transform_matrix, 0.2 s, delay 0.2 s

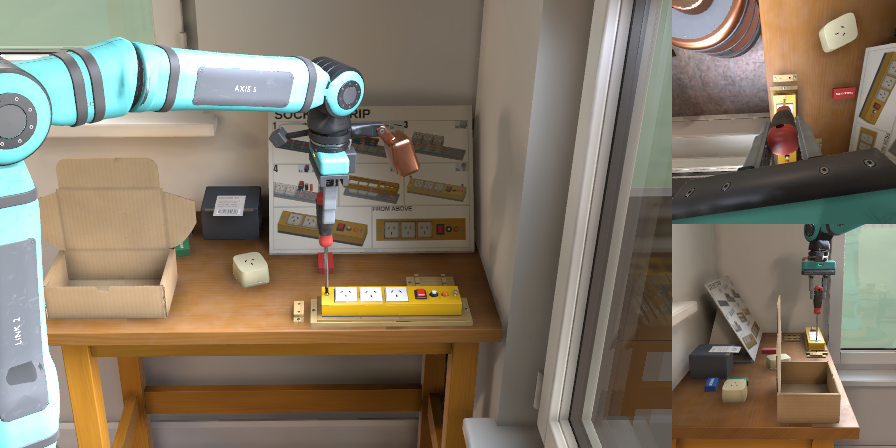R 635 -91 213, -3 3 -100, 63 78 1, 31. Base. Camera -410 -989 918, 68 57 -47, 64 -77 0
matrix: -0.780 0.626 -0.027 0.635 0.625 0.780 0.030 -0.091 0.040 0.006 -0.999 0.213; gripper: 0.031
base: 0.000 0.000 0.000

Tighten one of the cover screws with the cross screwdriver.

matrix: 0.205 0.979 0.007 0.635 0.978 -0.205 0.039 -0.092 0.039 -0.001 -0.999 0.211; gripper: 0.022
